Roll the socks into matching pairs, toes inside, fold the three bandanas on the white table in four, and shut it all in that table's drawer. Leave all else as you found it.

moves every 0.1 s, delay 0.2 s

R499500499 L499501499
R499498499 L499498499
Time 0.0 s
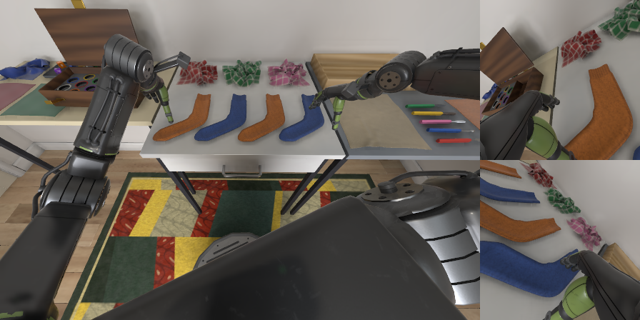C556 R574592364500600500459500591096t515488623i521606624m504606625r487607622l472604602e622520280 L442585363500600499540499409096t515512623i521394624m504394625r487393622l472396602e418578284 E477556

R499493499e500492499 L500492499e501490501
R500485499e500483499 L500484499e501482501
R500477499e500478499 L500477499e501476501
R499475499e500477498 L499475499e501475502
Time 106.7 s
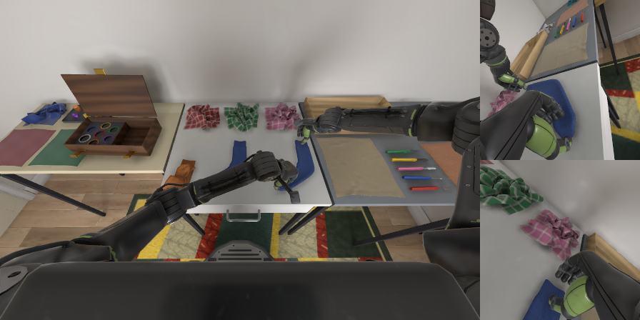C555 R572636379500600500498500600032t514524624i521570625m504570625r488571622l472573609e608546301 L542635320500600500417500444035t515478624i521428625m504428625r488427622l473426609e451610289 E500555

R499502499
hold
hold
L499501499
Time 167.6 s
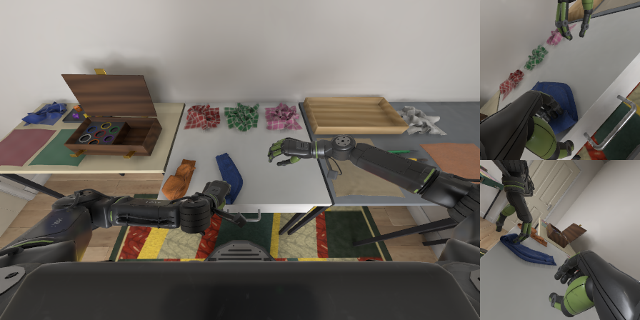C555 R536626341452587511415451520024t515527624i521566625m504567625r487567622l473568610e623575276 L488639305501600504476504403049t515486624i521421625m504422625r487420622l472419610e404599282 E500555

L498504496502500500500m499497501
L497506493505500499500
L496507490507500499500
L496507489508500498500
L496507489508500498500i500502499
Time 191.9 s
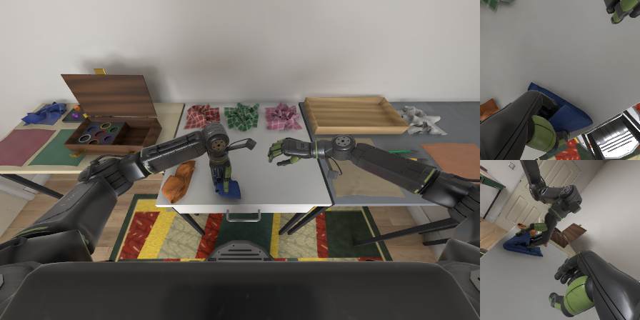C555 R536626340452587511415451520024t515527624i521566625m504567625r487567622l473568610e623575276 L490635316504575434506434425024t515470624i521432626m504431626r488435622l472433610e418590300 E500555

L499499504517500501500r500494500
L499499503517500501500
L499499503517500501500m500499500
L499499503517500501500
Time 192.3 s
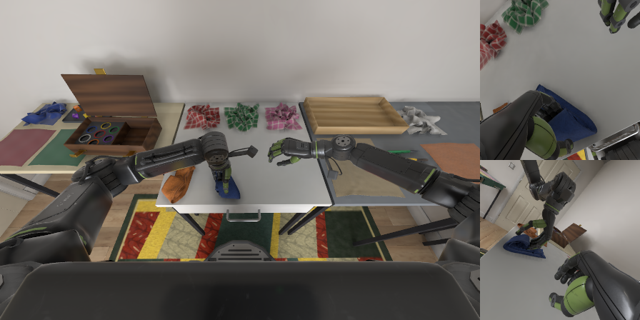C555 R536626340452587511415451520024t515527624i521566625m504567625r487567622l473568610e623575276 L490635319503589454506454411045t515483624i521423626m504423626r488423622l472421609e415589299 E500555

L499498503517500501500
L499499502517500501500e498498500
L499499500517500501500
L499499498517500501500
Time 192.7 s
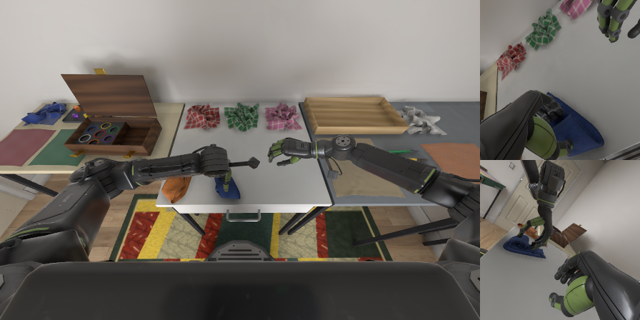C555 R536626340452587511415451520024t515527624i521566625m504567625r487567622l473568610e623575276 L490634321501598478507478403046t515484624i521423626m504422626r488423622l472420609e414589298 E500555

L499500496517500502500
L500500496516500501500
L500500496515500501500
L499500496513500501500
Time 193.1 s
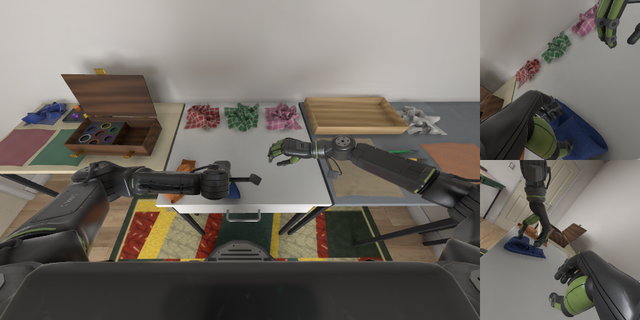C555 R536626340452587511415451520024t515527624i521566625m504567625r487567622l473568610e623575276 L489633322499600504507504400046t515484624i521423626m504422626r488423622l472420609e414591297 E500555

L499500497511500500500
L499501498508500500500e502500502
L499502498
L500502499
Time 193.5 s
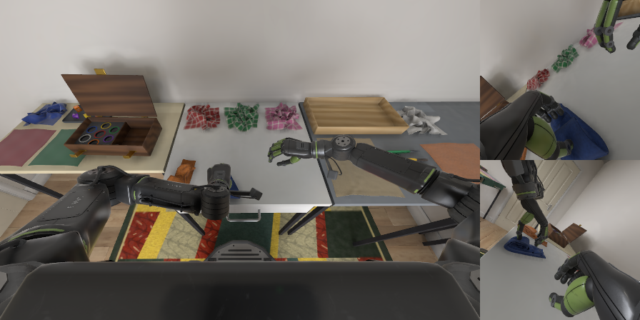C555 R536626340452587511415451520024t515527624i521566625m504567625r487567622l473568610e623575276 L489633321498598522507522403046t515484624i521423626m504422626r488423622l472420609e415593296 E500555

L500501499501500500500
hold
L499501499
hold
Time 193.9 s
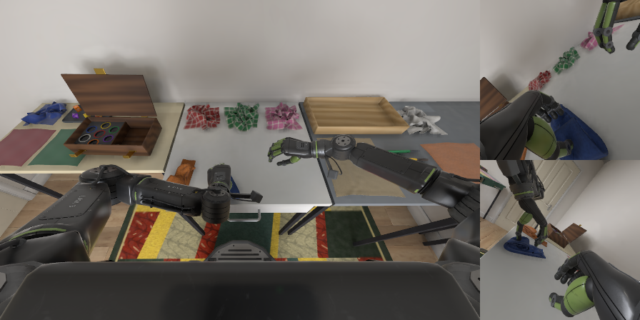C555 R536626340452587511415451520024t515527624i521566625m504567625r487567622l473568610e623575276 L490633321498597524507525403046t515484624i521423626m504422626r488423622l472420609e416593297 E500555

L499500500t500505500i500494500m500495500r500494500l500494500
L498496500498500500500t500516500i500483500m500484500r500485500l501488499
L498491501497499500500r500485500l501488499
L498489501497499500500r500489499
L499490500497499500500
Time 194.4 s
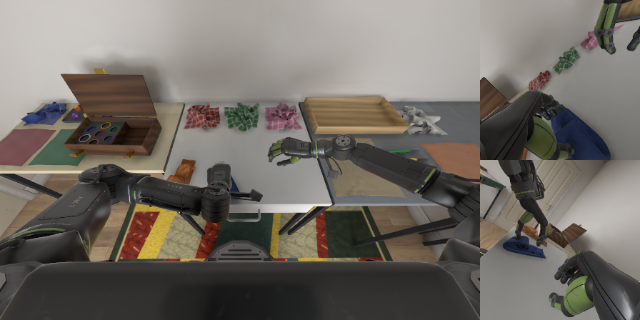C555 R536626340452587511415451520024t515527624i521566625m504567625r487567622l473568610e623575276 L489631322498597523507523403066t515493625i521412626m504413626r488413622l473411609e416592297 E500555

L499493500496498499500l499498499
L500496498495497499500
L500501493494496499500
L500504488493495499500
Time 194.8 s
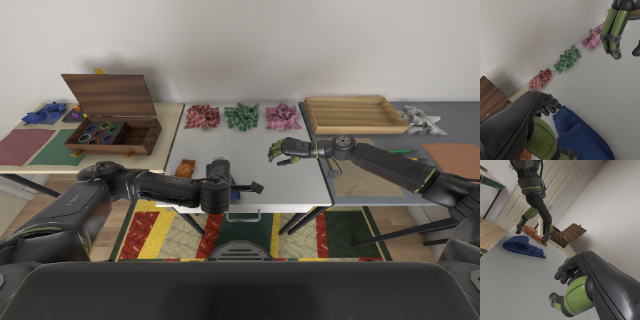C555 R536626340452587511415451520024t515527624i521566625m504567625r487567622l473568610e623575276 L489627322498598517510517402079t515500624i521406626m504407626r488406621l473407608e416591298 E500555

L500507485493495499500
L501508486494495499500
L501509491496497500500
L500511496498498500500
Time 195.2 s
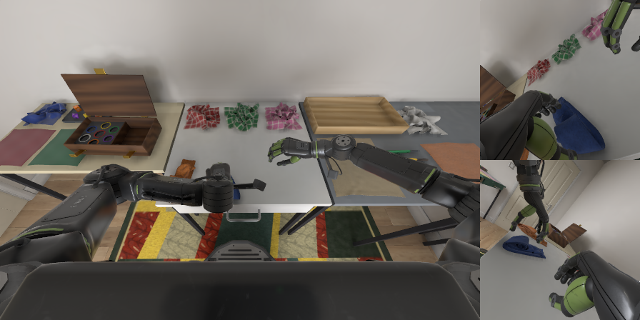C555 R536626340452587511415451520024t515527624i521566625m504567625r487567622l473568610e623575276 L490629317499600507517507402079t515500624i521406626m504407626r488406621l473408608e418594297 E500555

L499512497e500501499
L499513498499499500500
L499513499
L500513498
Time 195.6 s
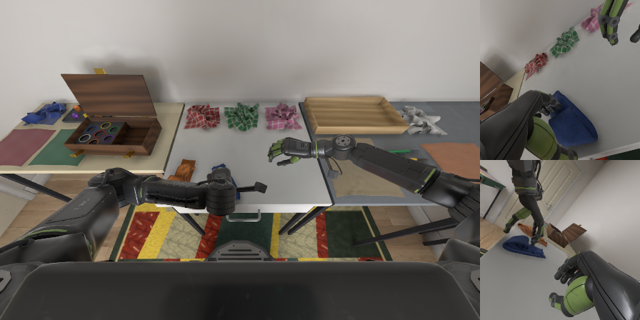C555 R536626340452587511415451520024t515527624i521566625m504567625r487567622l473568610e623575276 L490633315499600504520504402079t515500624i521406626m504407626r488406621l473408608e419596296 E500555

L499512499
L499510499500500499500
L499507499
hold
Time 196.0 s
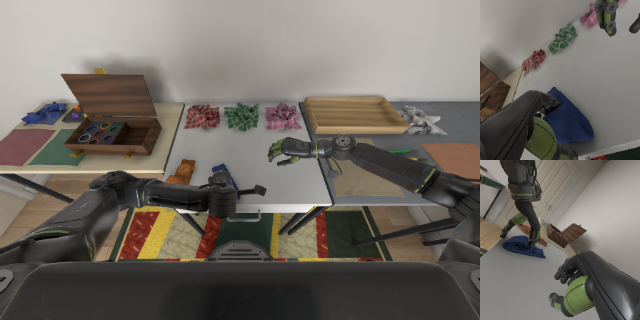C555 R536626340452587511415451520024t515527624i521566625m504567625r487567622l473568610e623575276 L490639315499600503520504402079t515500624i521406626m504407626r488406621l473408608e419598294 E500555

hold
hold
L499501496501501500500
L499501493502503501500
L498502490503505501500
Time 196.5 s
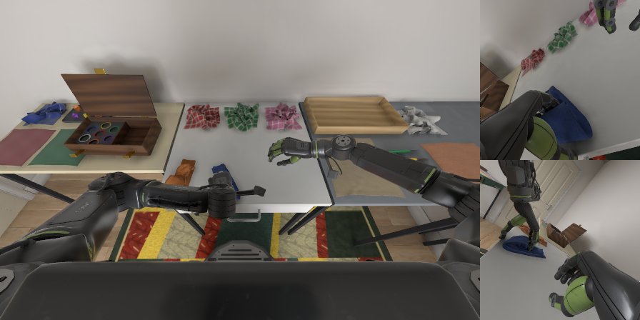C555 R536626340452587511415451520024t515527624i521566625m504567625r487567622l473568610e623575276 L490640315499600503520503402079t515500624i521406626m504406626r488406621l473408608e419598294 E500555

L498503488504506501500
L498504487506507500500
L497504487507507500500e494498498
L497505486507507500500e494498498
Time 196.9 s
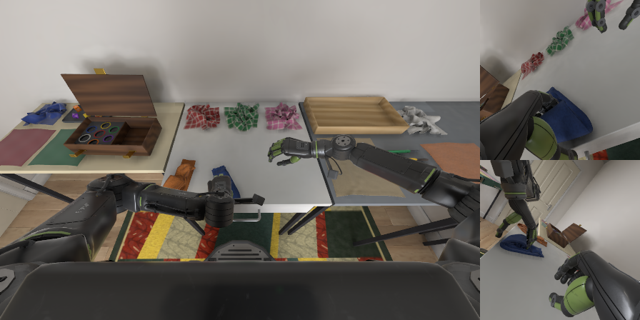C555 R536626340452587511415451520024t515527624i521566625m504567625r487567622l473568610e623575276 L490640311498600508514508401079t515500624i521406626m504406626r488406621l473408608e418599293 E500555

L497505486508508500500e495499497
L497506486509508500500
L497505486509508500500
L497505487508507500500
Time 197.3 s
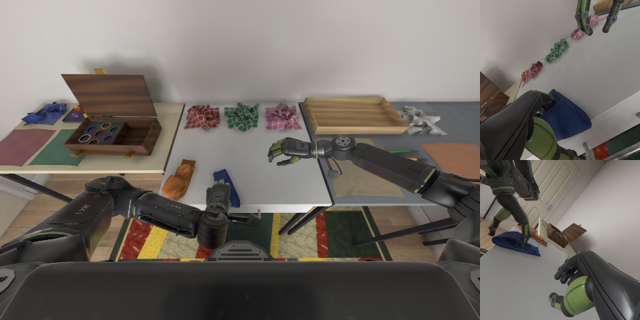C555 R536626340452587511415451520024t515527624i521566625m504567625r487567622l473568610e623575276 L489642306499598519503519402079t515500624i521406626m504406626r488406621l473408608e415599291 E500555

L497505489507506499500
L497505492507505499500
L497505494507504499500e495503493
L499504496505502500500e496506491
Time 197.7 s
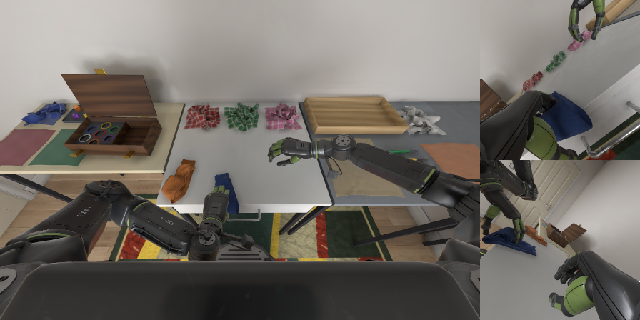C555 R536626340452587511415451520024t515527624i521566625m504567625r487567622l473568610e623575276 L488643302502595531492531405079t515500624i521406626m504406626r488406621l473408608e413599289 E500555

L499503498503501500500e497505492
Le498503495
Lm501500499
hold
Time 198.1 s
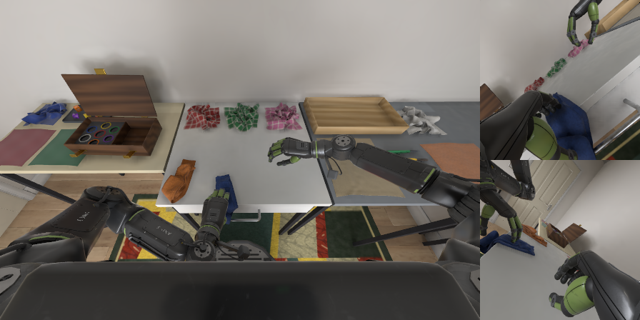C555 R536626341452587511415451520024t515527624i521566625m504567625r487567622l473568610e623575276 L488644300504592538489539408079t515500624i521406626m504406626r488406621l473408608e411602286 E500555

Li501501500
hold
hold
Lm500500501
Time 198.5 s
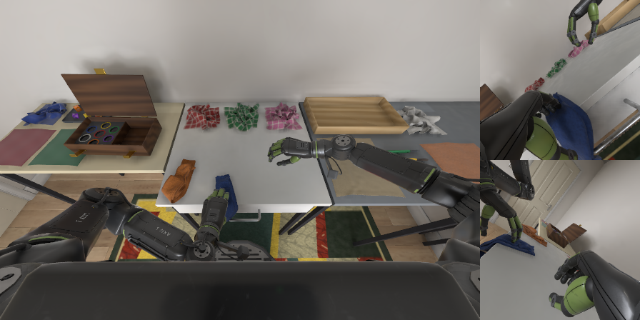C555 R536626341452587511415451520024t515527624i521566625m504567625r487567622l473568610e623575276 L488644300504592539489539409079t515500624i521406626m505406625r488406621l473408608e411602285 E500555

Li500501500
Lm499500501
hold
L500502499498500500500i499501500
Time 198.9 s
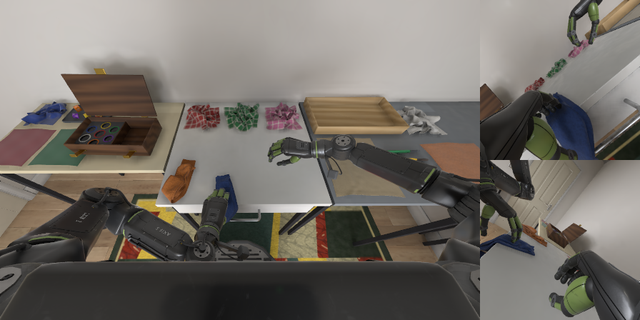C555 R536626341452587511415451520024t515527624i521566625m504567625r487567622l473568610e623575276 L488644300504592539489539409079t515500624i522406625m505406625r488406621l473408608e411602285 E500555

L499501499495500500500
L499499499491500500500m500501500
L499497500487500501500i500501500
L499496501485500502500
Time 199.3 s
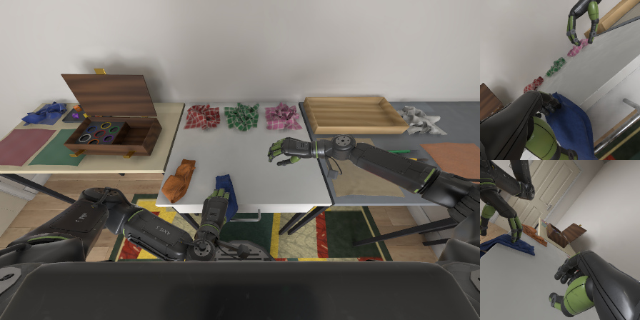C555 R536626341452587511415451520024t515527624i521566625m504567625r487567622l473568610e623575276 L488644300504593536489536407079t515500624i521406625m504405625r488406621l473408608e411601286 E500555

L499496501484500502500e498488510
L499496501483500502500m500502500e499487511
L499495501482500502500e499487510
L499496501482500502500
